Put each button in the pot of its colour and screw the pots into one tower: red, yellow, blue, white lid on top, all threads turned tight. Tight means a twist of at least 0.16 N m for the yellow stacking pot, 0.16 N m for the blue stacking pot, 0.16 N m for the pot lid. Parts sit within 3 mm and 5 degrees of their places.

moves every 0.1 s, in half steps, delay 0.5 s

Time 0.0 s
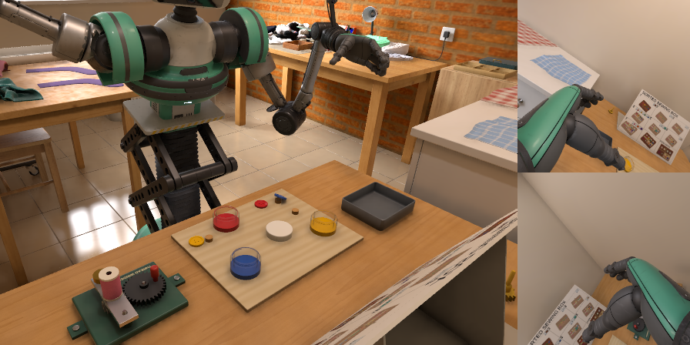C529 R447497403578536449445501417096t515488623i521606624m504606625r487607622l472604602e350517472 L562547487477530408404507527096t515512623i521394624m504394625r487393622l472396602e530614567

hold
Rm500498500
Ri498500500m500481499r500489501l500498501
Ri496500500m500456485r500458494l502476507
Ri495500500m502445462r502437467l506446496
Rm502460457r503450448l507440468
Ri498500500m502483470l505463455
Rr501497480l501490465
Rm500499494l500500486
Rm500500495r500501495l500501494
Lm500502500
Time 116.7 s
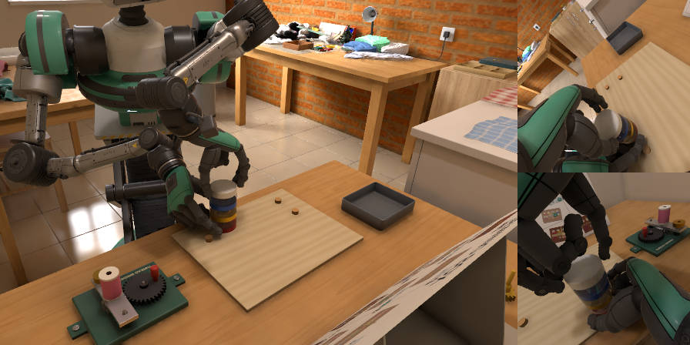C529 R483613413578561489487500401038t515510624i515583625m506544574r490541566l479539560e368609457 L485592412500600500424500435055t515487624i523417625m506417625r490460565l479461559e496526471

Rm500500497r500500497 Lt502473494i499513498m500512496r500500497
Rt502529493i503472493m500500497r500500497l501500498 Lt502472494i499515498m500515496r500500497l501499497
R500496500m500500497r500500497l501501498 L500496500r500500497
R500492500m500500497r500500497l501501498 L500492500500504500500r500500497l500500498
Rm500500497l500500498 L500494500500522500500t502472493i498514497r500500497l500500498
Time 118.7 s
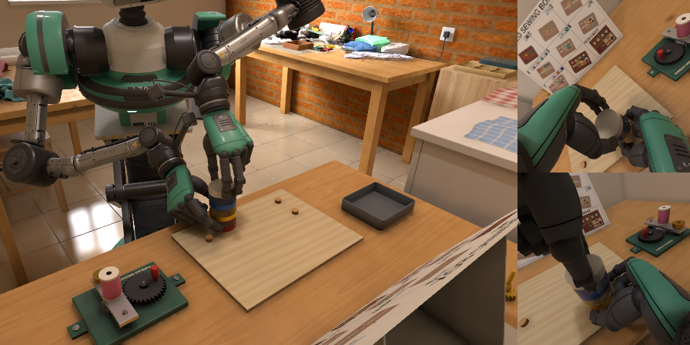C529 R483612413578562490487500401031t515515624i514577625m506545563r490542556l479541551e369608456 L485591412501600501456500590046t516484624i524423625m506423625r490458556l478458551e524518497

L501498499500588503500e515586487
L503498500500596503500e500590465
L503498500500606503500
R500500500 L501498499500614503500
L501496499499618501500
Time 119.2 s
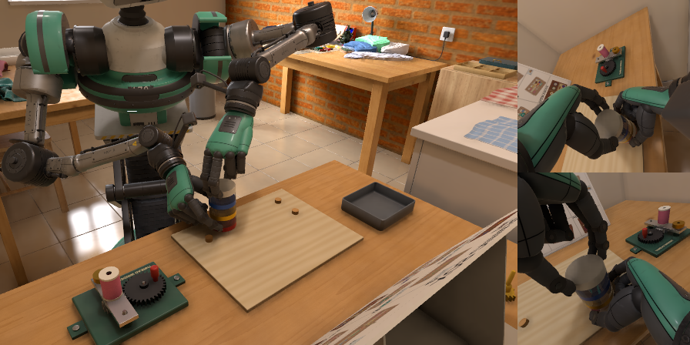C529 R483612413578562490487500401031t515515624i515577625m506545563r490542556l478541551e368608456 L485591412501600500540500592046t516484624i524423625m506423625r490458556l478458551e536530507

L500498500499610501500
Rt500529493m500500499r500501499l500501499 L500498500499594501500e435500426
L500498500500576500500t499472493i498515497r500499499e440486438
L500498500499562499500
L499498501499546499500
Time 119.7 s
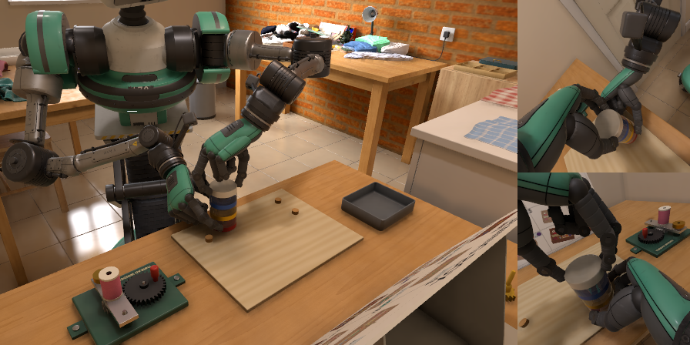C529 R483612413578562490487500401031t516515624i515577625m506545563r490542556l478541551e369608456 L486591412500600500597500526046t517484624i524423625m506423625r490458556l478458551e534548497

L501496501500530500500t496472493
L501498501501520499500
L500498503501518499500
L499498501500518500500
L500498500500518500500
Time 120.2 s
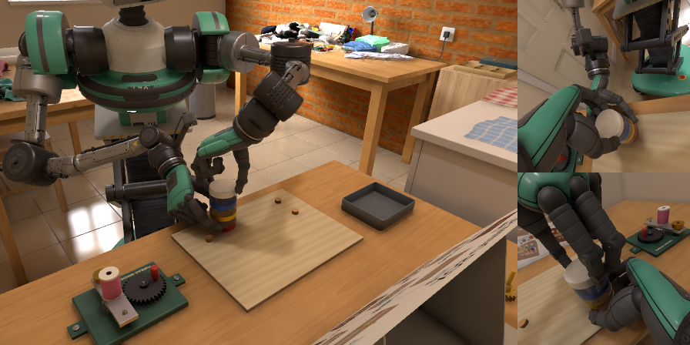C529 R483612413578562489486500401031t516515624i514577625m506545563r490543555l478542550e369608456 L486591412499600499590500457046t519484624i523423625m505423625r490457556l478458551e519548480

Rt498529493 L500498500499518499500t495472493
L499498501499518499500
L501498501500518500500
L501498501500518500500
L500498500500518500500t494472493m501513496
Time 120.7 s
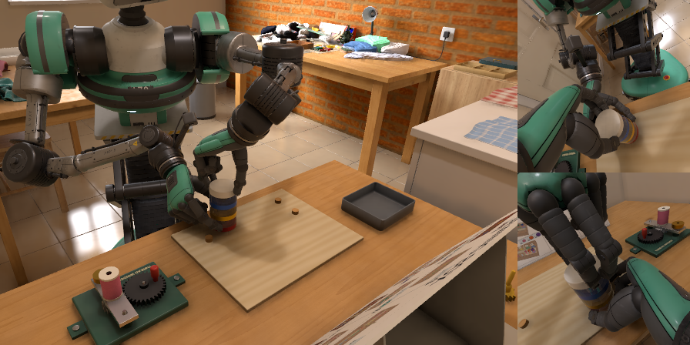C529 R483612413578562489486500401031t516515624i514576625m506545563r490543555l478542550e369608456 L486591412499600500581501442046t518484624i523423625m505423625r490457556l478458551e514548476

L499498501500518500500e483490489
L499498501500518500500
L500496500499518499500
L500498500499518499500e486490492
Rt497529493 L500498500500518500500e483482492
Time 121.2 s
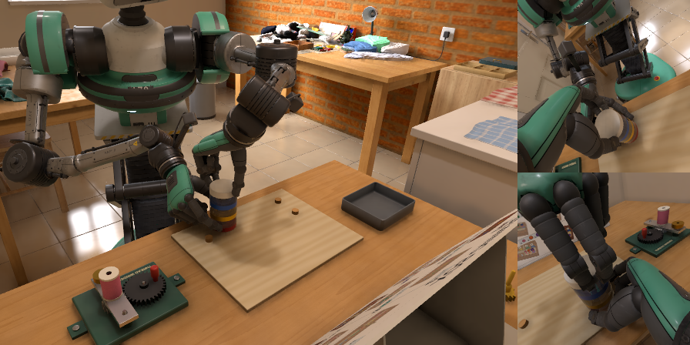C529 R483612413578562489486500401031t516515624i514576625m506545563r490543555l478542550e369608456 L486591412499600500572500431046t518484624i523423625m505423625r490457556l478458551e511548473

L500498500500518500500e481480491
L499498501500518500500e480478492
L499498501500514500500
hold
Rt496529493 Lt494472493
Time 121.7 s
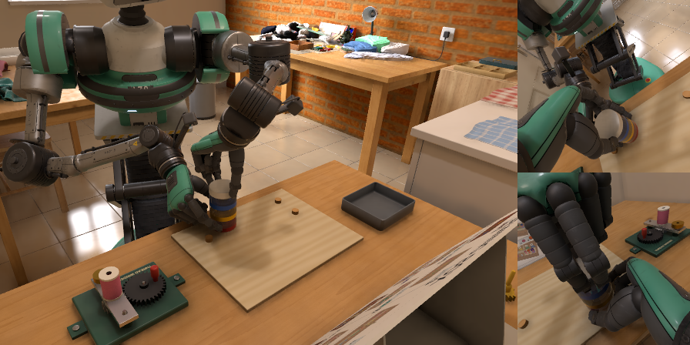C529 R483612413578562489486500401031t516515624i514576625m506545563r490543555l478542550e369608456 L486591412500600500562500421046t516484624i523423625m505423625r490457556l478458551e507547471

L501498501499504499500
hold
hold
hold
R500504500 L500502500
